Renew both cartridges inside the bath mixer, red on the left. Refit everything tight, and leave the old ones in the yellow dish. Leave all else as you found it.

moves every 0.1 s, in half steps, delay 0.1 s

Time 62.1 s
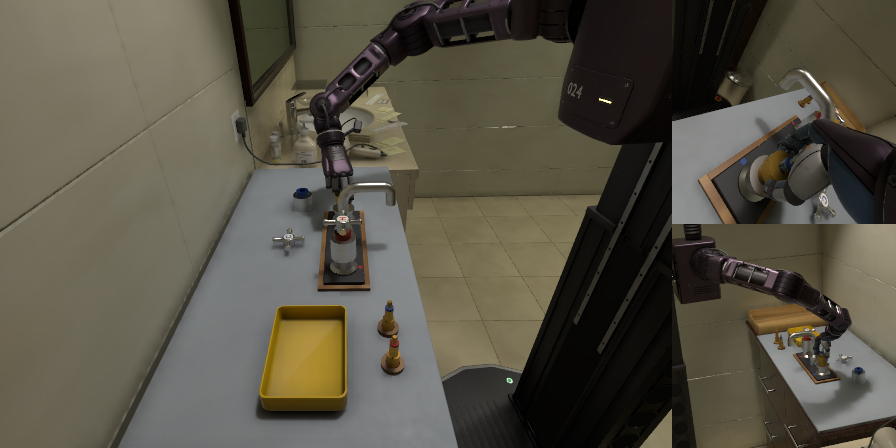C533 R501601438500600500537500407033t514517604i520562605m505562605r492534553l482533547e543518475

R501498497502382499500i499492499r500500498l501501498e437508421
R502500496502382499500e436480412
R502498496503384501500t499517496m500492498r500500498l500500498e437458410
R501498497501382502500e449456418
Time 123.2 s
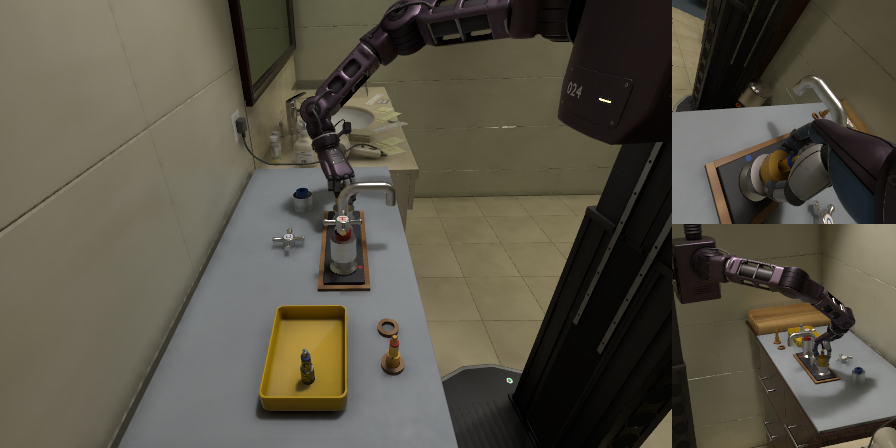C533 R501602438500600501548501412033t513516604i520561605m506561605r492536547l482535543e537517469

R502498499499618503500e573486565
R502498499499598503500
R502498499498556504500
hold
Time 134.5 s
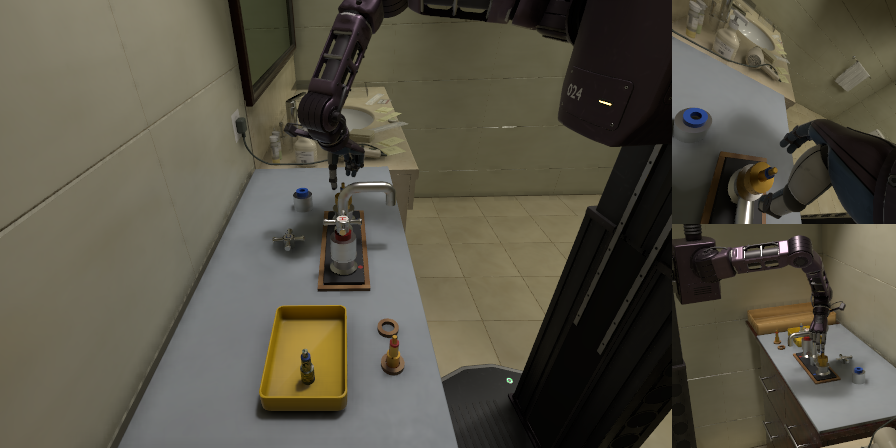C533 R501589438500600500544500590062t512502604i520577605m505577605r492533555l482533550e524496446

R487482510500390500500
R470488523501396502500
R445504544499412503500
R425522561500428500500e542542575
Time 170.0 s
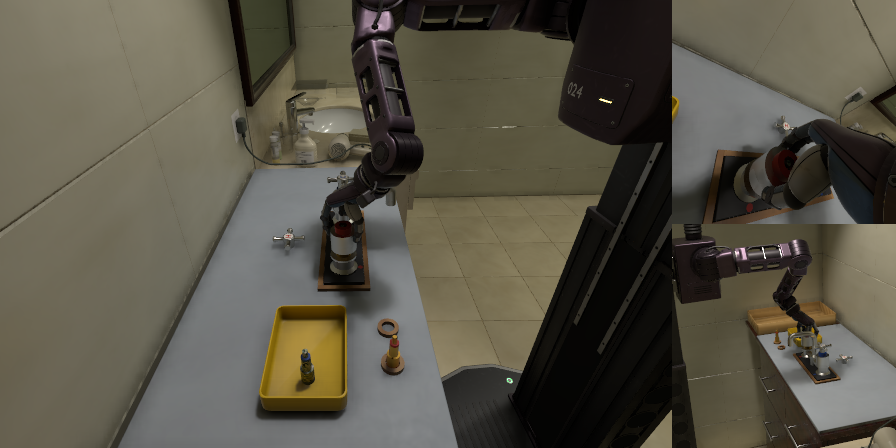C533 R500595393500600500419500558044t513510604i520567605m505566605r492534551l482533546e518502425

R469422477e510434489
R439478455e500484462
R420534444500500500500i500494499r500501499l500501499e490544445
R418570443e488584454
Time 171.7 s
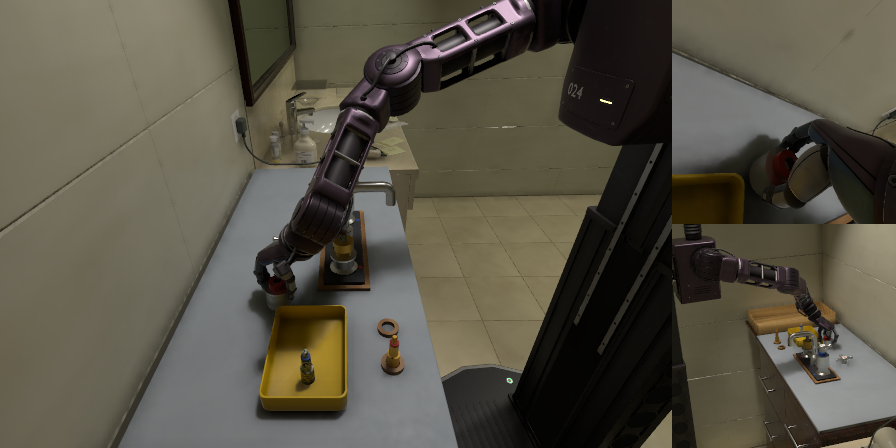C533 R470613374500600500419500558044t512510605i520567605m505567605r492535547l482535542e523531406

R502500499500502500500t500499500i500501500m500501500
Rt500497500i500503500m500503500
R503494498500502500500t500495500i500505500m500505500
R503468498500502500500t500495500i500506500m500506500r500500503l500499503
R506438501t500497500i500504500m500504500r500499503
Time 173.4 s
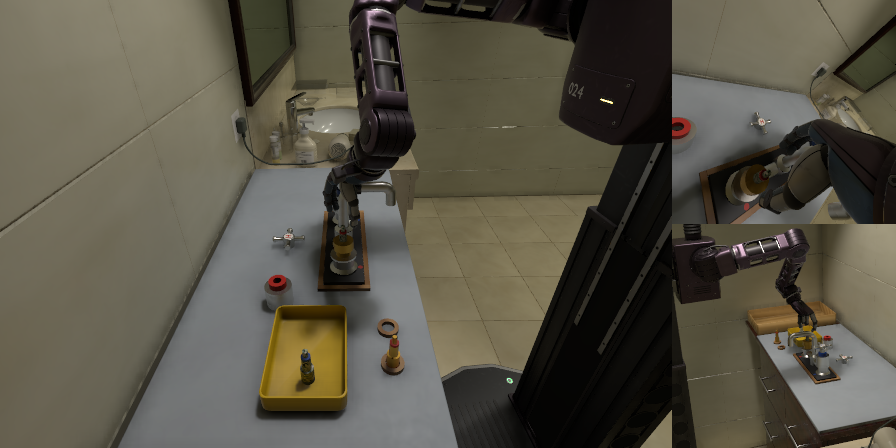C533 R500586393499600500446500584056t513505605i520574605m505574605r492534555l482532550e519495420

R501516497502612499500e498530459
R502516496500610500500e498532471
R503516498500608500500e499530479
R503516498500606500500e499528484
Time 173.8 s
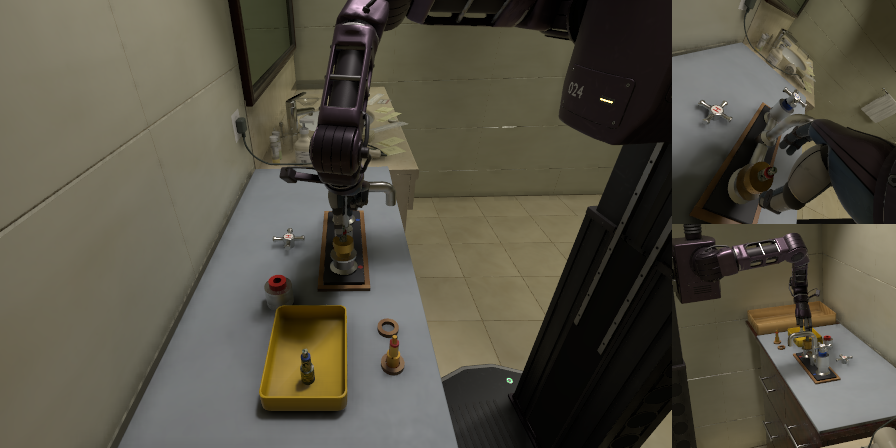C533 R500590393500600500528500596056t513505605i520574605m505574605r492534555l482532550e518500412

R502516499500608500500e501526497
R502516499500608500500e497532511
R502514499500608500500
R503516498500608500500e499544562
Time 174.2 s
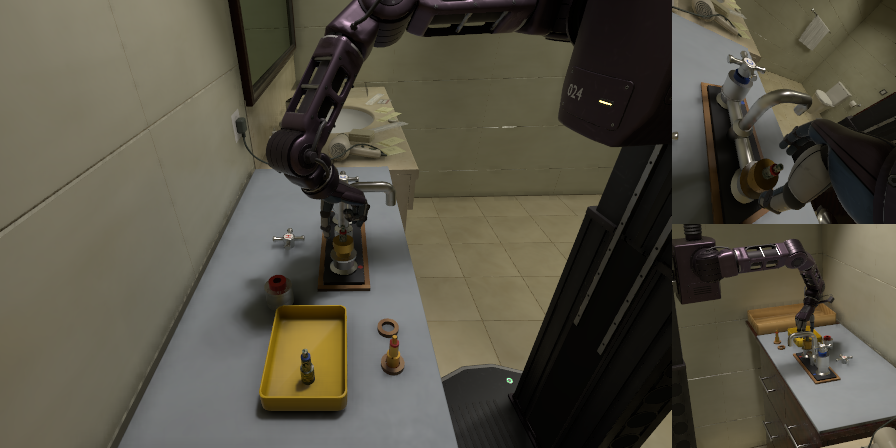C533 R500593393500600501585500553056t513505605i520574605m505574605r492534555l482532550e518505410

R503516498498608501500e499542578
R503516501498610501500e503530585
R503516501498610501500e508522589
R503516501500608500500e518518597
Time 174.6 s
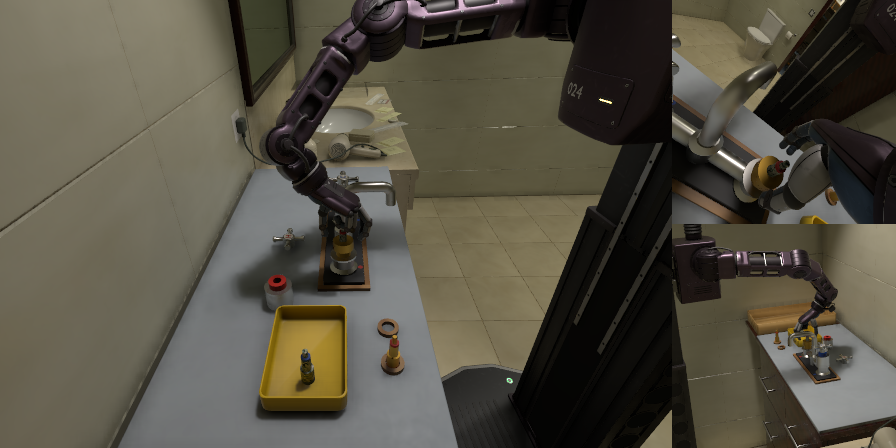C533 R500597393500600501598500481056t513505605i520574605m505574605r492534555l482532550e518512423

R502516499498608501500e526522606
R503514498498606501500e531514603
R503512498498598501500e529504585
R502508496498586501500
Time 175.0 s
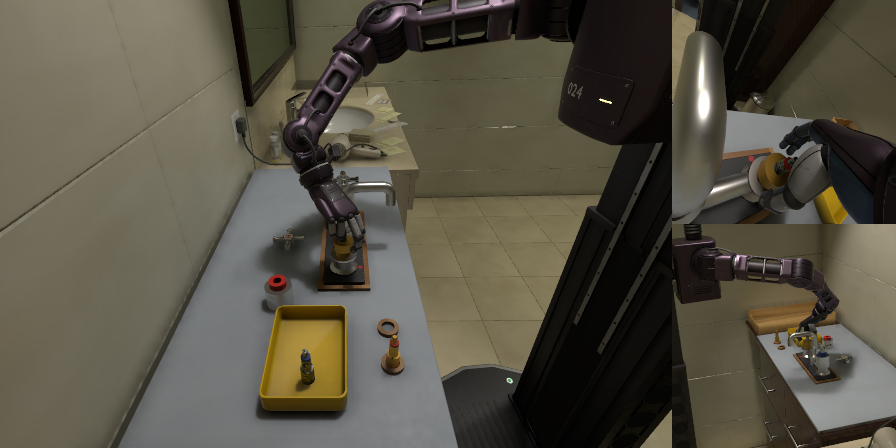C533 R500600393500600501568501426056t513505605i520574605m505574605r492534555l482532550e522516442

R502508496498566501500
R502506496499548503500
R503502498499526503500
R503500498498510501500
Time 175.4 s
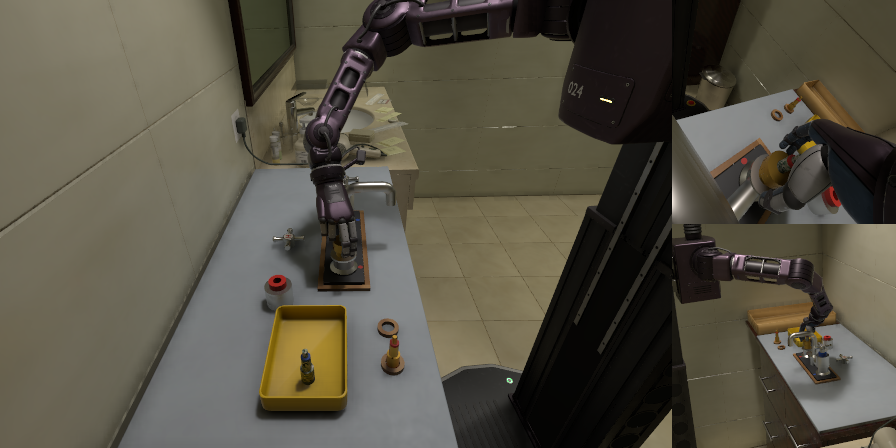C533 R500602393500600501523501403056t513505605i520574605m505574605r492534555l482532550e525515451

hold
hold
hold
Rt500505500i500495500m500495500
R501498497501498502500
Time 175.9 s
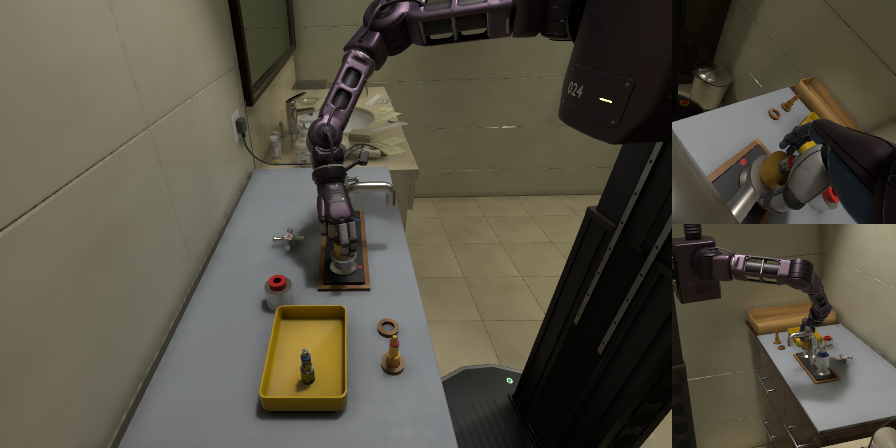C533 R500602393500600500521500402056t513505605i520574605m505574605r492534555l482532550e526514452

R501498497501496502500i500495500m500495500
R501498497500496500500t500504500i500495500m500495500
R502500499500496500500t500504500i500495500m500495500
R502500499500496500500t500504500i500495500m500495500
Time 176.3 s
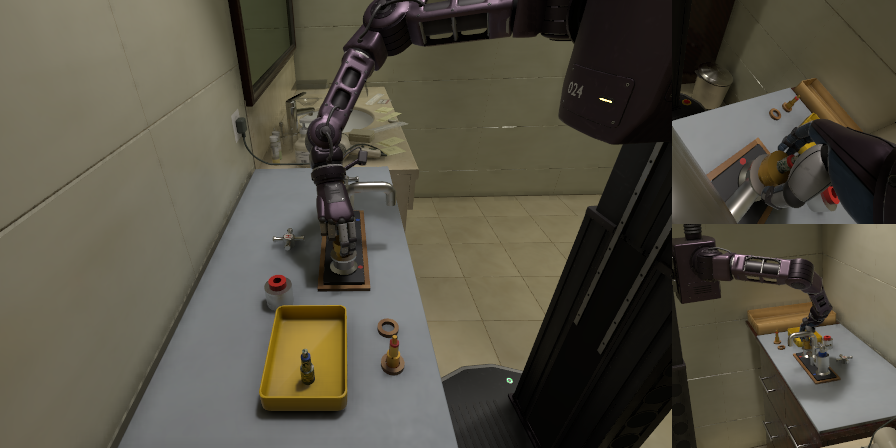C533 R500602393500600500523500403045t513510605i520568605m505568605r492534555l482532550e526514452

R502500499500494500500t500504500i500495500m500495500
R502498499500492500500t500504500i500495500m500495500
R502498499500486500500t500504500i500499500m500499500
R502498499500472500500t500505499i499497499m500497499
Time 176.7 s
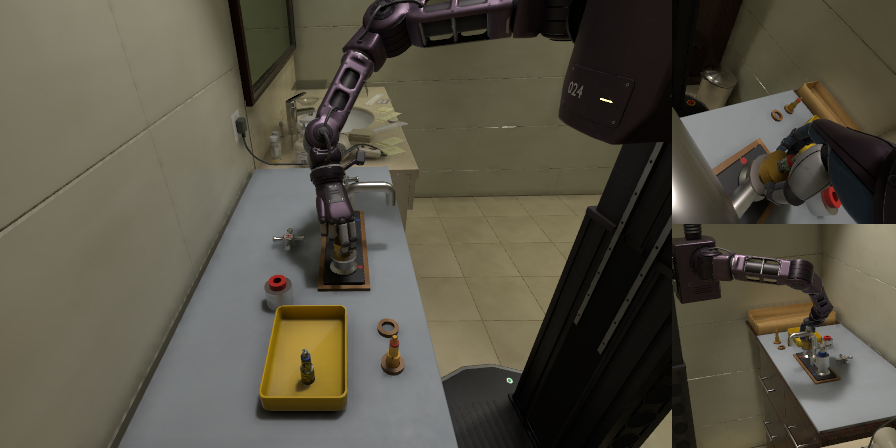C533 R500602393500600500527500404036t513514605i520563606m505563606r492534555l482532550e526515451

R502500499500436500500t501519496i499490498m500491497r500500498l500501499
R502500499501402502500t502530490i498483496m500484494l501500498
R501500497503382501500t502533488i498481495m500482493r500500497
R501498497502376499500t502534487i498481495m500481493l501500498
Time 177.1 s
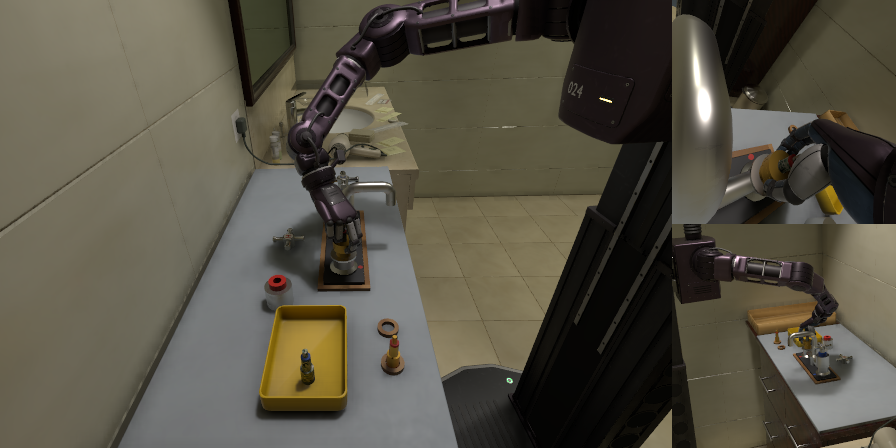C533 R500602393499600500568500427032t514517604i520561605m505562605r492534554l482533548e523518445

R502498496502378499500t501533487r500500498l501500498e480510395
R502500496500378500500r500500498e483482386
R503498498501376502500r499500498l500500498e485458377
R501498497501376502500
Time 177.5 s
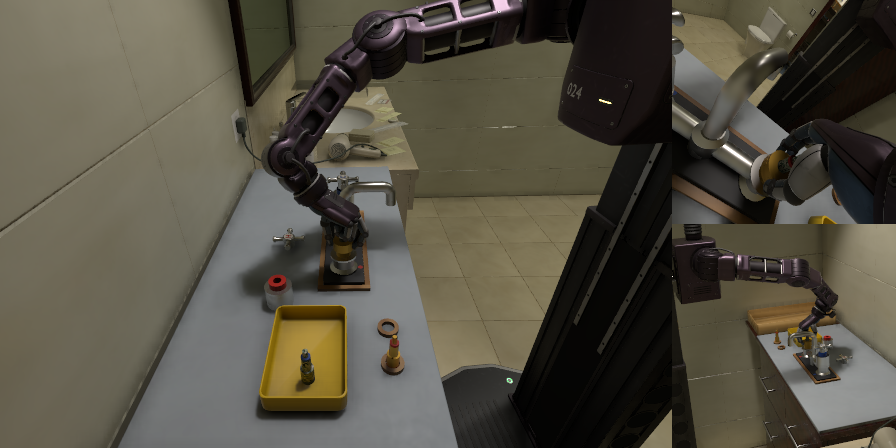C533 R500602393500600499600500501031t514517604i520560605m506561605r492534551l483533546e519520425

R502498499503376501500t501534487r500500498l500500498
R502498499503376501500
R502498499501376502500
R502498499500378500500r500501499l500501499e500466481
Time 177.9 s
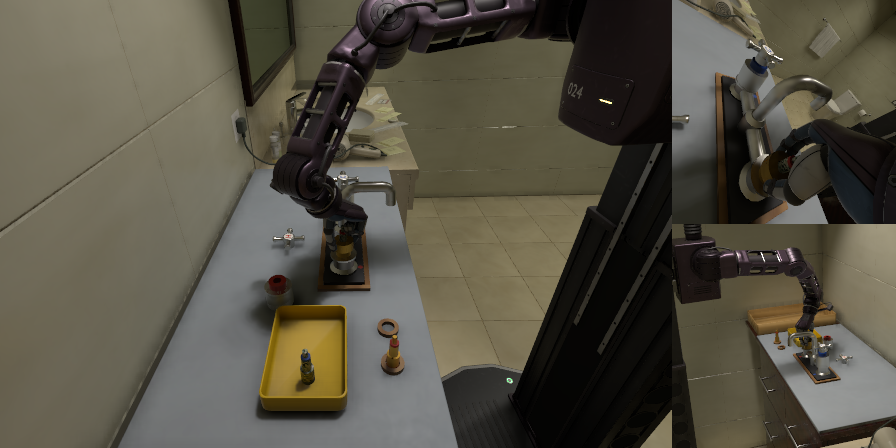C533 R500602393500600500566500575031t514517604i520560605m506561605r492533549l483533544e518513409

R502498499500376500500e499468498
R502498499500376500500e497478514
R502498499500376500500e496484531
R502500499500378500500r499501499l500501499e496490550
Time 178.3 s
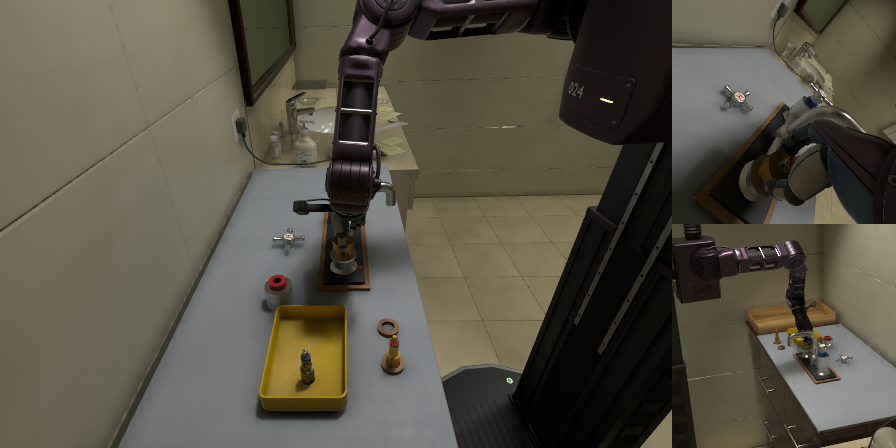C533 R500602393500600500489500599031t514517604i520560605m506561605r492534548l482534543e518507408

R502498499500378500500e496498566
R502498499500378500500e498508588
R502500499498380501500e503508597
R502500499498380501500
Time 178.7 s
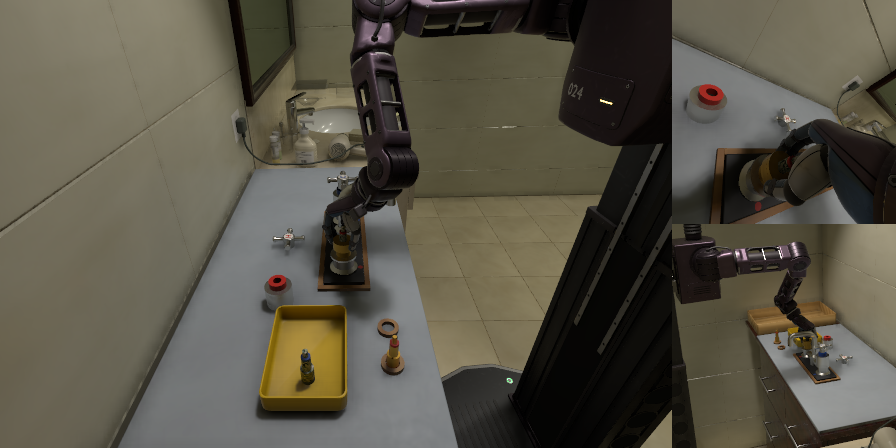C533 R500602393501600501419500558031t514517604i520560605m506561605r491535548l482535543e518506420

R503498498498378501500r500501499
R502498499500378500500
R502500499499376498500
R501500502500378500500e570572670
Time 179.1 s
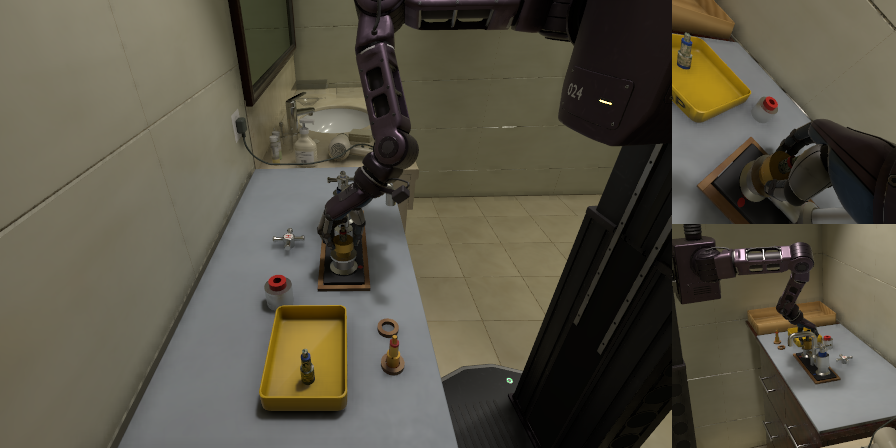C533 R500602393500600501402501479031t512517604i520560605m506561605r491536547l482535543e520504436

R500498504498378501500e554542610
R501500502498386501500e514490527
R500498500498422501500
hold
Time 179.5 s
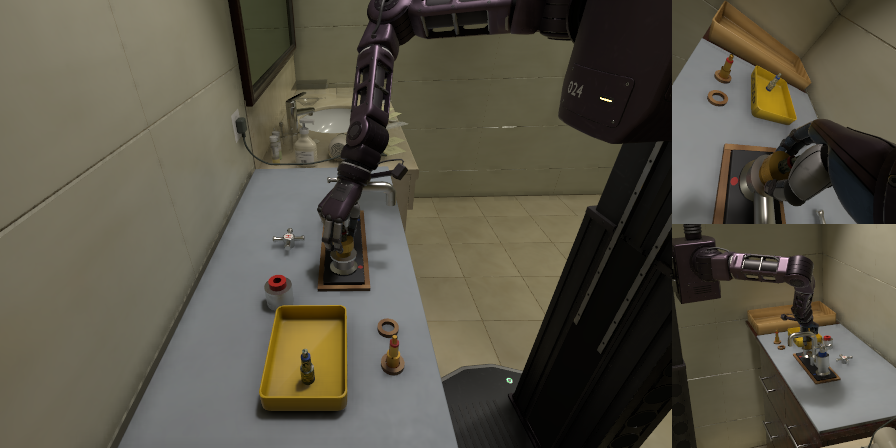C533 R500601393500600501439501421031t513517604i520560605m506561605r491536547l482535542e528511457

hold
hold
Rt501524493i499488497m499487496
R499498498500506500500t500508498i499496499m500495499e505512508
R501498497500518500500t500499500i500501500m500501500e515524524
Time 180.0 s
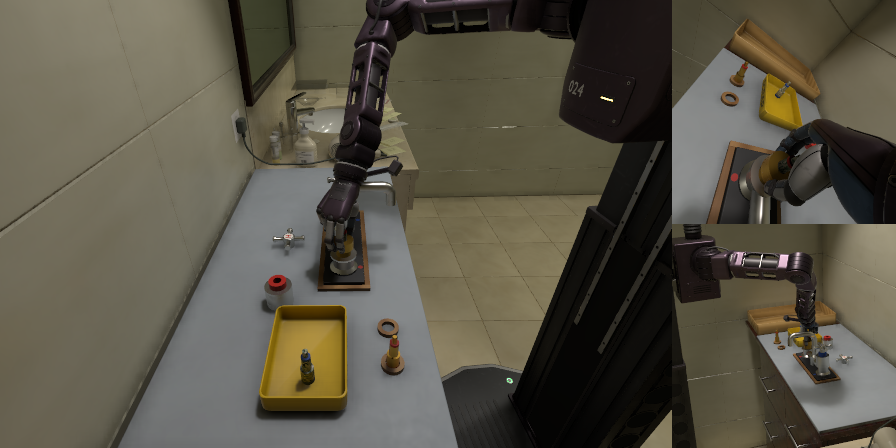C533 R500601393500600500452500412032t513517604i521560605m506561605r491536547l482535542e527509456

R502500499500534500500t500497500i499503500m500503500e526550534
R502500499500562500500t500496500i500505500m500505500e541582543
R502500499500590500500t501492500i499510500m500509500r500500503l500499501
R501498502500608500500t500494500i500507500m500505500r500499503l500499504
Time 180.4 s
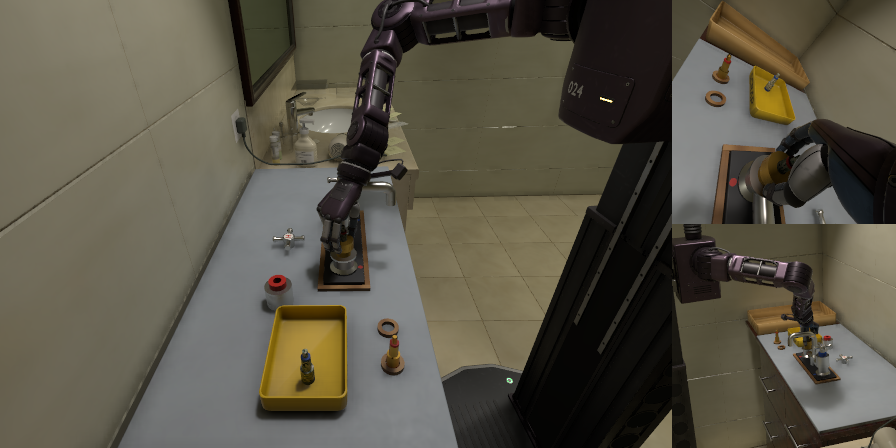C533 R500601393500600500433500425039t513513604i520563605m506564605r491536547l482535542e532517462

R502498499501616502500t500498500i500503500m500502500r500498506
R501500497501602502500t500501500i500499500r500500504l501499505e488550454
R501500494501586502500t500502500r500500503e473522446
R503500493500574500500r500500502l500499503e452478431
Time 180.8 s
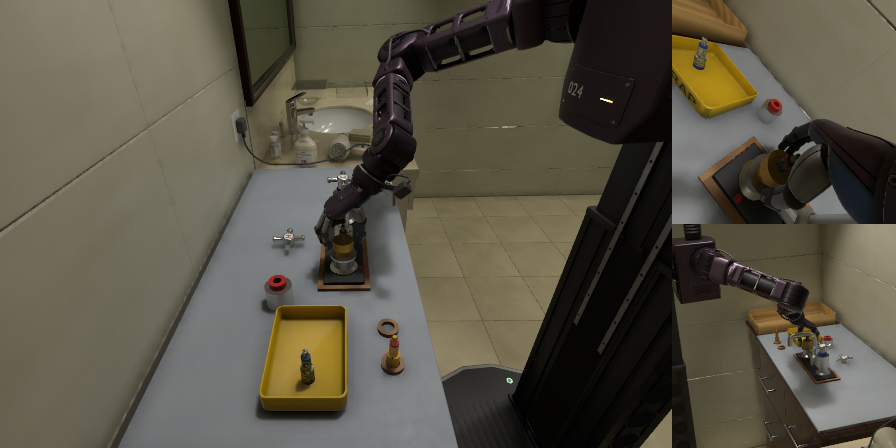C533 R500601393501600500401501488049t513508604i520569605m506569605r492534552l482533547e534532459

R505502492500580500500t500501500e422414389
R501500497501594502500r500500501l500500501e417382347
R495496503504608502500r500500501e440396342
R495494503506616501500e470434368
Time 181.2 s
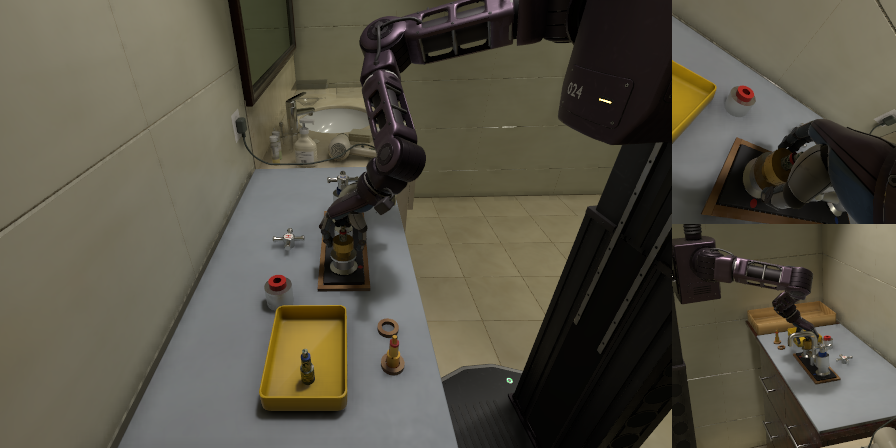C533 R501602393501600499409501542047t513509604i520569606m506569605r492534554l482532550e522520439

R499494503503618501500e487464395
R501496502503618501500r500499501e496482418
R502496499500618500500e499494434
R502498496500618500500e502498447
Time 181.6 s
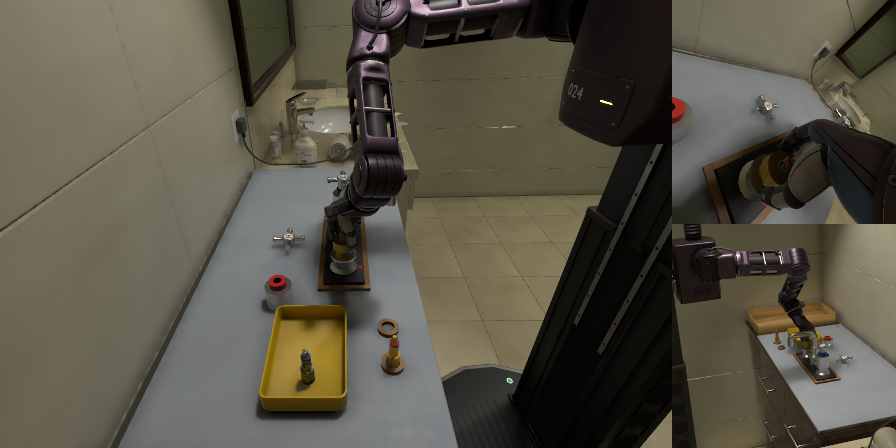C533 R500602394500600500464500593047t513509604i520569606m506569605r492534555l482533550e518511418

R501498497500618500500e502508461
R501498497502618499500e503510467
R501498497502614499500e503512479
R501498497500614500500e502514499
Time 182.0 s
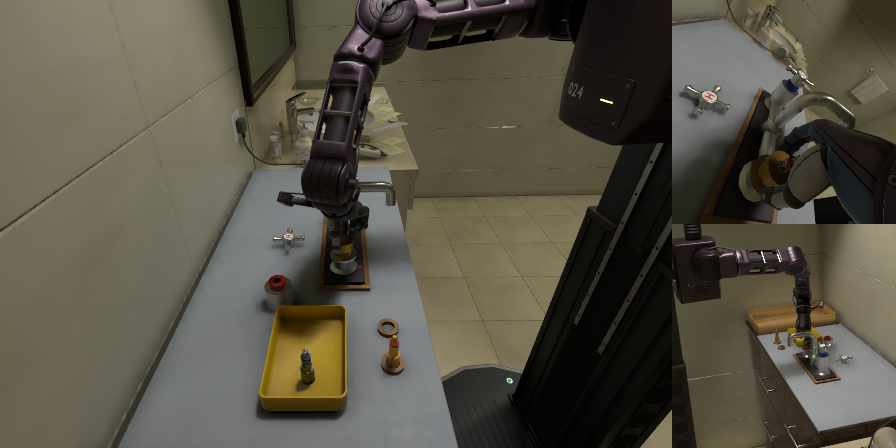C533 R500602393500600500543500590047t513509604i520569606m506569605r492533556l482533550e518512410

R503498498500614500500
R504500500500616500500
R504500500500616500500e500526573
R502498499498614501500
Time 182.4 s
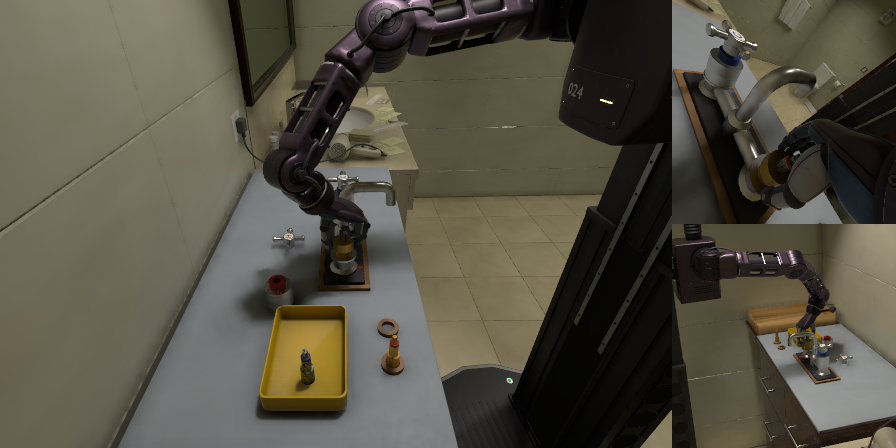C533 R500601393500600501594500534047t513509604i520569606m506569605r492533556l482533550e518516413

R501498502498616501500
R502498499500614500500e516502605
R503498498500616500500e522510616
R503498498498616501500
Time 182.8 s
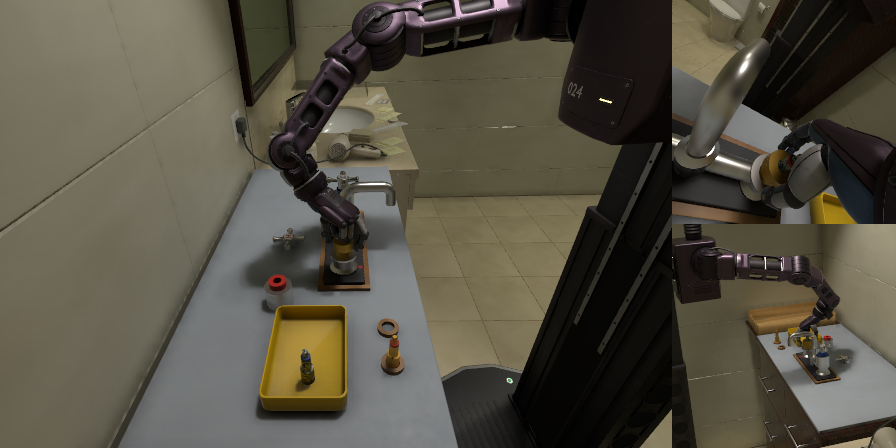C533 R500602393500600501591500458047t513509604i520569606m506569605r492533556l482533550e519517430

R502498499499616503500
R501496497499616503500
R502496496498594501500
R505496497497552502500
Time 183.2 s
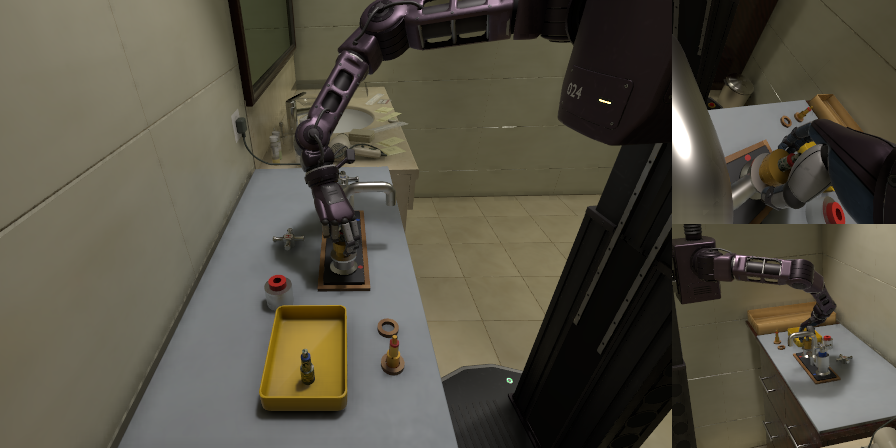C533 R500602393500600502534501406047t513509604i520569606m506569605r492533556l482533550e524515449

hold
hold
hold
R503500498500496500500t500505500i500495500m499495500
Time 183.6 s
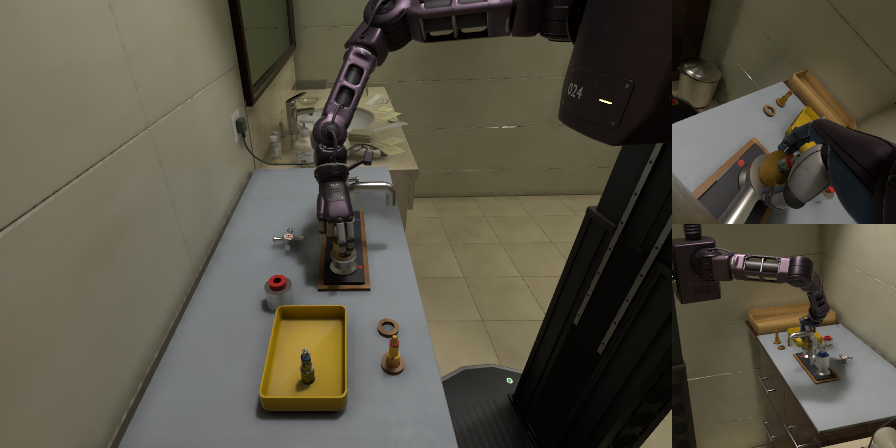C533 R500601393500600500511500401047t513509604i520569606m506569605r492533556l482533550e526512453

R503500498500494500500
R502500499500494500500t500505500i500495500m500495500
R502500499500494500500t500504500i500494500m500494500
R502500499500486500500t500504500i500494500m500495500
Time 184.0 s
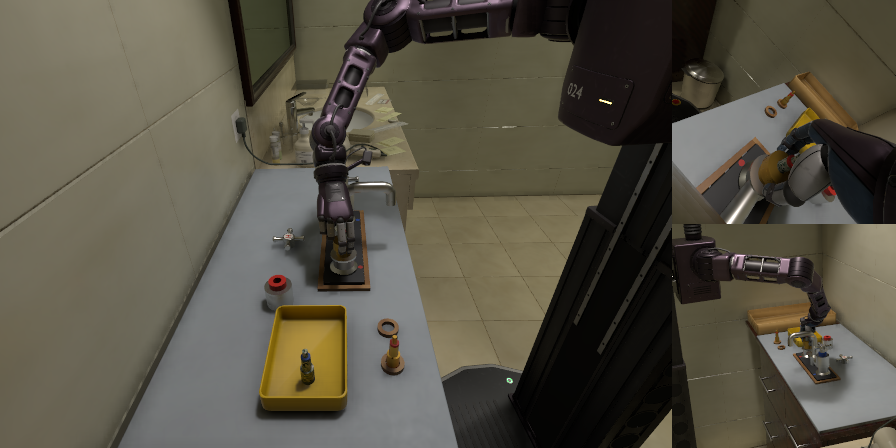C533 R500601393500600500514500401038t513514605i520564606m505564606r492533556l482533550e526513453

R503500498500470500500t499500500i500499500m500499500
R502500499500438500500t500508499i499496499m500497499r500500499
R502500499501406502500t500517496i499492498m500493497r500500497l501500498
R502500499500388500500t501521494i499489497m500490496
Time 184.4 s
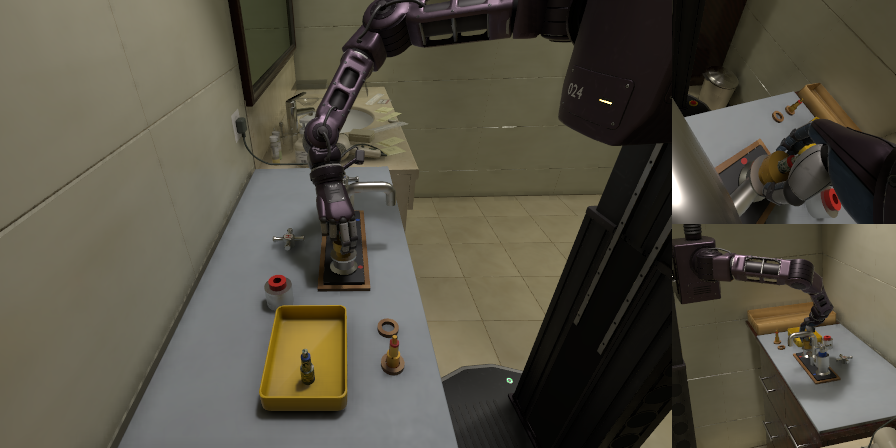C533 R500601393500600500528500404036t513514605i520563606m505563606r492533556l482533550e525516450

R503498498502384499500t501516496i499490498m500492497
R503498498502384499500t501518496i499489498m500491497r500500498l501500498
R503498498503384501500t501519496r500500498e483504400
R503498498501384502500r500500498l500500498e484476390
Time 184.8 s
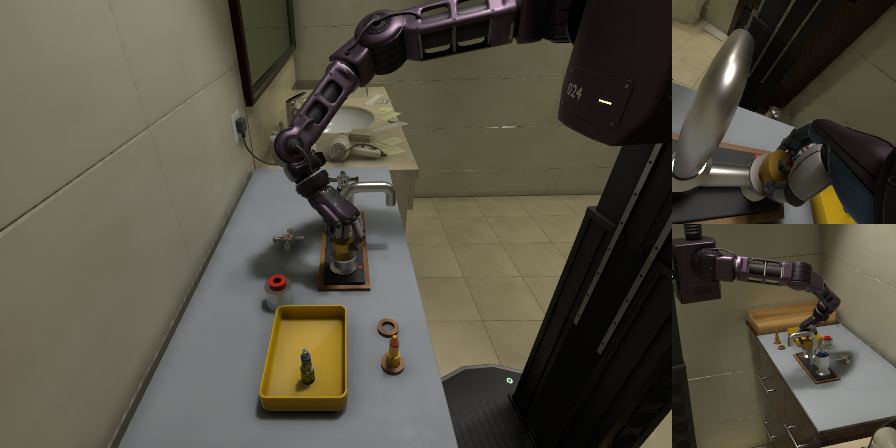C533 R500602393500600500590500457033t513516604i520562605m505562605r492533553l483533547e520521434

R502498499501384502500r500500498l500500498e488460385
R502498499503384501500e494464400
R502498499503382501500t501520495r500500498l500501498
R502498499502384499500
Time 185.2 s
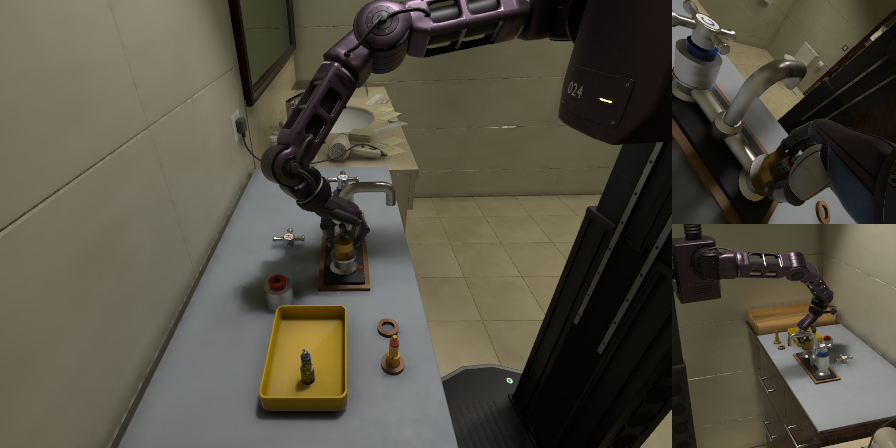C533 R500602393500600500594500533033t513516604i520562605m505561605r492533550l482533545e518515414

R503498501500384500500
R502498499500382500500r500501499l500501499e501468490
R502498499501382502500
R502498499501386502500e497474511
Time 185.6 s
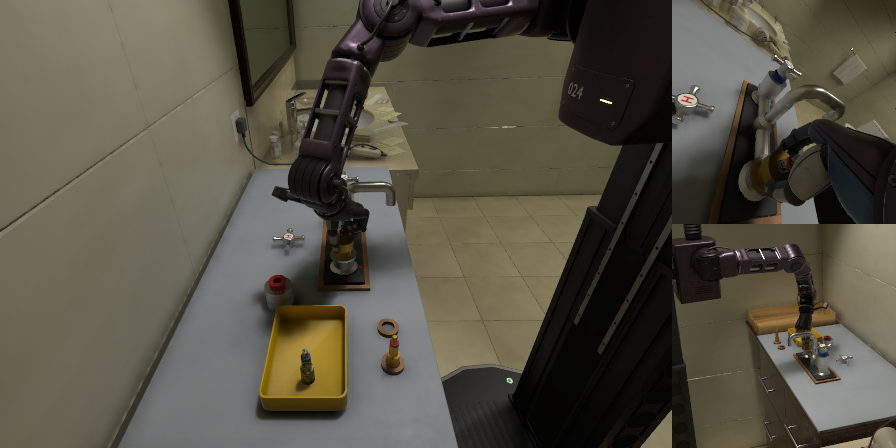C533 R500601393500600500543500590033t513516604i520562605m505561605r492533549l482534544e519509407

R502498499500384500500e497478525
R502498499500384500500t501519495r500501499l500501499e495492548
R502498499500386500500e495498564
R502498499500384500500e497508579
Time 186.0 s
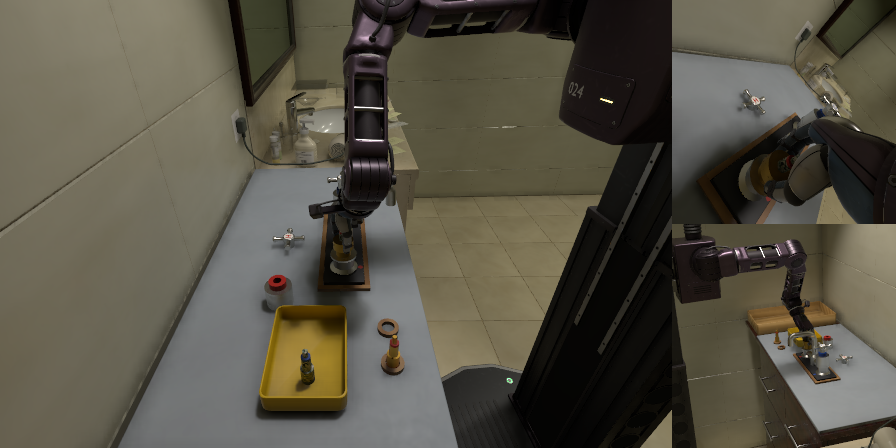C533 R500601393500600500466500594033t513516604i520562605m505561605r492534548l482535543e518506411

R502498499500384500500e500508587
R501498497498386501500r499501499e505504591
R501498497498386501500
R503498498498384501500
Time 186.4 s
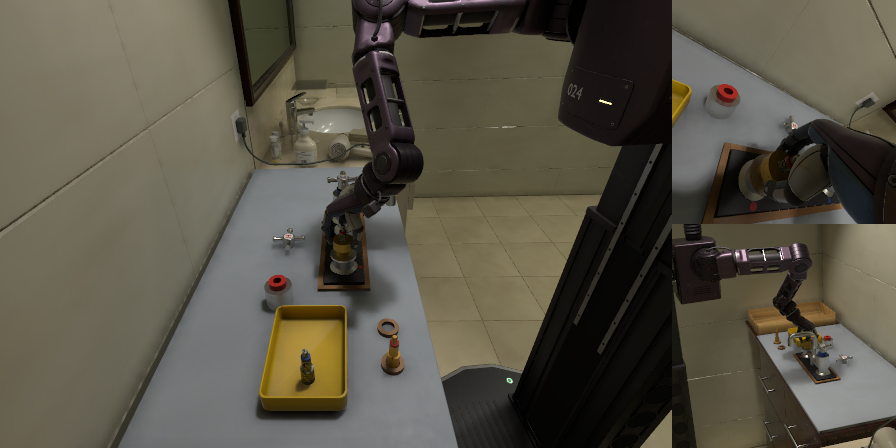C533 R500601393501600501414500551033t513516604i520562605m505561605r492535547l482535542e518507427

R502498496500384500500
R502498499500384500500
R502498499500384500500e569572660
R502498503498382501500e552542602
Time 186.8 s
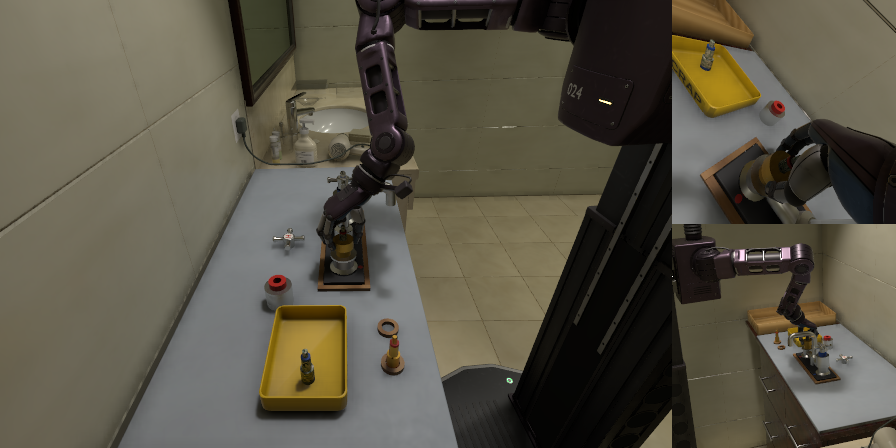C533 R501601393501600501406501466033t511517604i520562605m505562605r491536547l482535542e523507445

R502498499498390501500e511486521
R501498497498428501500
R501496497497470499500
hold
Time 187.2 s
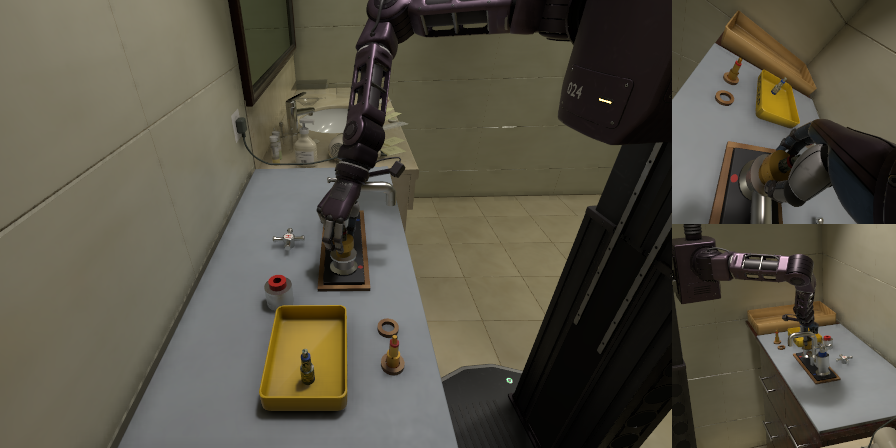C533 R500601393500600501449500414033t513517604i520562606m505562605r491536547l482535542e528509456

R501498497500500500500
hold
Rt501510498i499494499m500496499
R502498499500504500500t499500500i500500501m499500500
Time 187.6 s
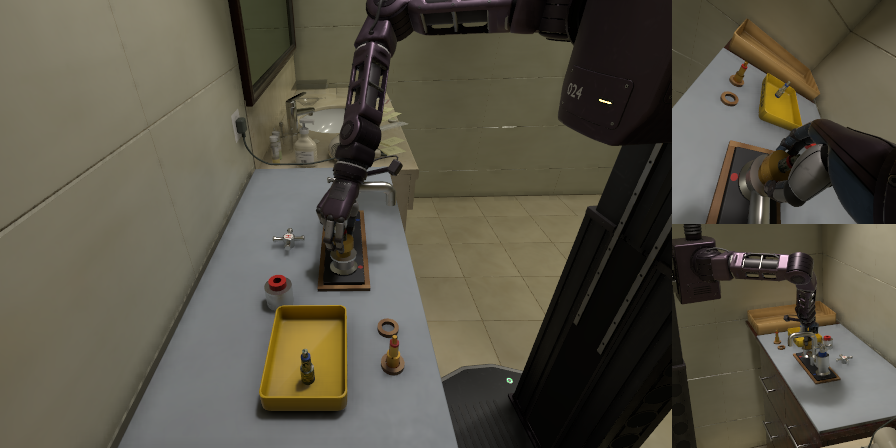C533 R500601393500600500452500413033t513517604i520562606m505562605r491536547l482535542e527509456

R501498497500512500500t500498500i500502500m500502500e511516517
R502498499500522500500t500496500i500504500m500504500e520536528
R503500498500546500500t500495500i500507499m501507500r500500501l500499501
R503500498500576500500i500505499m501505500r500498505l500498504e545594543
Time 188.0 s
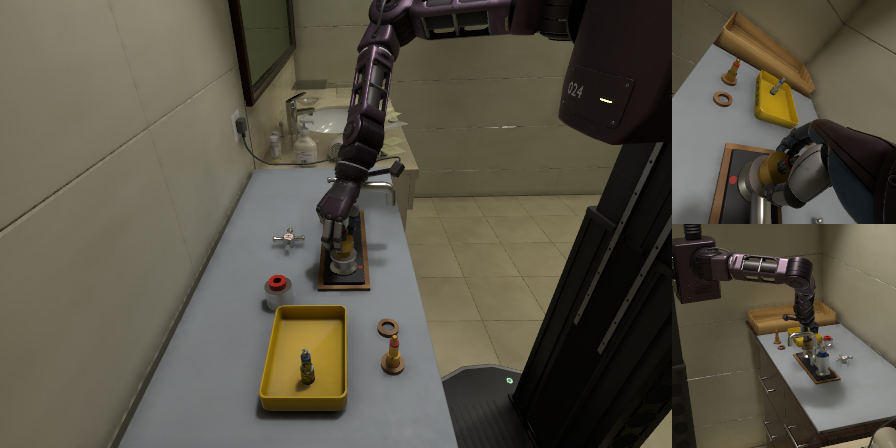C533 R500601393500600500443500418040t513513604i521565606m505565605r491536547l482535542e529512459

R502500499500600500500r500499504l500499503
R501498502501614502500r500498504l501499505
R500498500501610502500t500501500i499500500r500500504e493556462
R501498497501594502500r500500504l501499503e480534449
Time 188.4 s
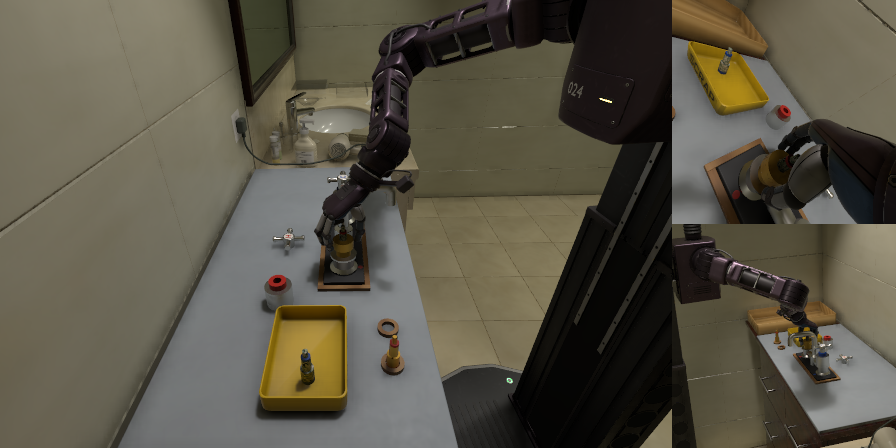C533 R500601393501600500407501462047t513509604i521569605m505568605r491534551l482534546e535528462

R501500494501580502500l500499502e463500441
R505502492500574500500r500500502l500500501e433442407
R501502494500586500500l500500501e415390367
R497498502503602501500e426380343
